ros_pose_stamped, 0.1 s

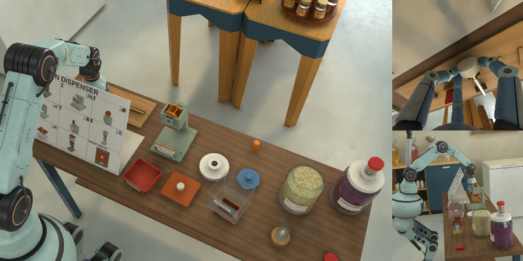R 524 139 36, -1 1 -100, 86 52 0, 27, tips 0 -6 146, 43 26 147, -7 5 146. Base. Camera -179 -622 1203, 53 24 -82, 44 -90 2
pose: {position: {x: 0.5244, y: 0.1386, z: 0.0362}, orientation: {x: -0.492, y: -0.871, z: -0.001, w: 0.006}}
gripper: {position: 0.0268}
thumb: {thumb_x: 0.0000, thumb_y: -0.0059, thumb_z: 0.1457}
index: {index_x: 0.0427, index_y: 0.0260, index_z: 0.1469}
middle: {middle_x: -0.0070, middle_y: 0.0046, middle_z: 0.1462}
base: {forward: 0.0000, left: 0.0000, turn_left: 0.000}

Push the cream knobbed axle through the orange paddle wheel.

pose: {position: {x: 0.5245, y: 0.1385, z: 0.0483}, orientation: {x: -0.491, y: -0.871, z: -0.001, w: 0.005}}
gripper: {position: 0.0117}
thumb: {thumb_x: 0.0000, thumb_y: 0.0027, thumb_z: 0.1416}
index: {index_x: 0.0328, index_y: 0.0185, index_z: 0.1457}
middle: {middle_x: -0.0036, middle_y: 0.0021, middle_z: 0.1443}
base: {forward: -0.0001, left: 0.0000, turn_left: 0.000}
